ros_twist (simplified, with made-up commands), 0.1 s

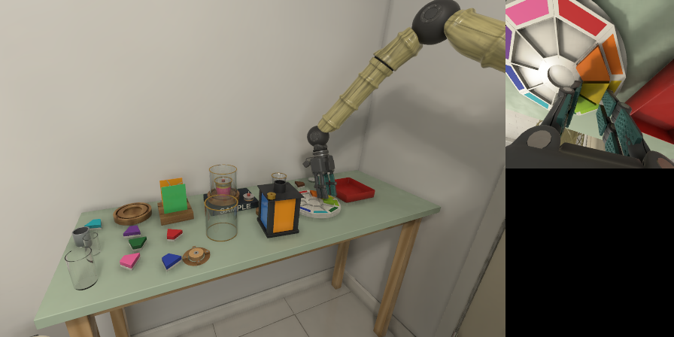R 733 -182 47, -34 4 -94, -13 -99 0, 37. Base. Camera 254 628 474, 71 -61 -35, -64 -76 2

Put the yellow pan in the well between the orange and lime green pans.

twist: {linear: {x: 0.000, y: 0.000, z: 0.000}, angular: {x: 0.00, y: 0.00, z: 0.00}}
gripper: {position: 0.052}
cmd_vel: {linear: {x: 0.000, y: 0.000}, angular: {z: 0.00}}
